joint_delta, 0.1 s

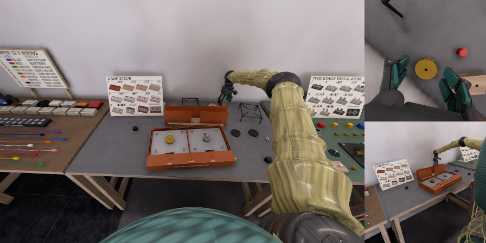R joints 101 42 40 45 -55 -63 -17, 931 -665 45, 8 -6 -100, -16 99 -7, 80. Torso joints 679. Base. Head -18 43. Camera 130 -27 693, 70 -23 -68, -31 -95 0

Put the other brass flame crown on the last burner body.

R500500499502498504502500 B500500500
